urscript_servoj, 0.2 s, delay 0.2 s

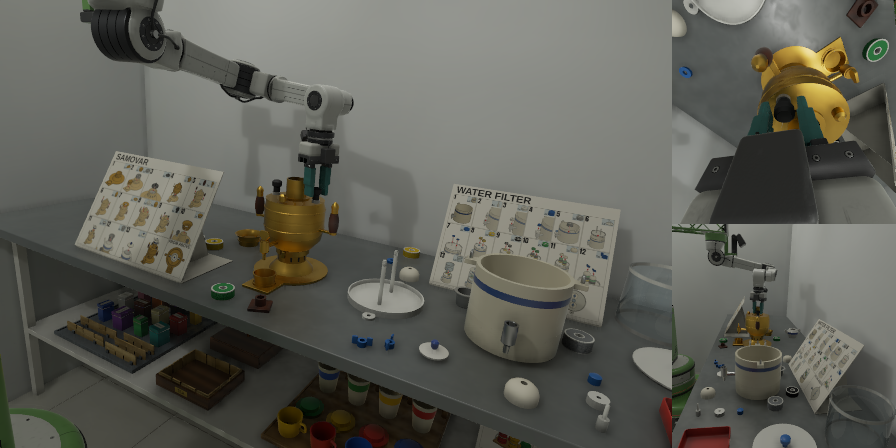R joints -7 81 98 105 -79 -85 14, 619 -310 241, 0 0 -100, -92 39 0, 36. Torso joints 507. Base. Camera -313 -831 469, 86 42 -28, 46 -88 9
servoj([-0.1202, 1.4132, 1.7151, 1.8277, -1.3830, -1.4775, 0.2444])
rq_move(159)
set_torso([0.507])
set_base([0.000, 0.000, 0.0000])

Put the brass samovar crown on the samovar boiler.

servoj([-0.1447, 1.4533, 1.6628, 1.8705, -1.4335, -1.5222, 0.2376])
rq_move(66)
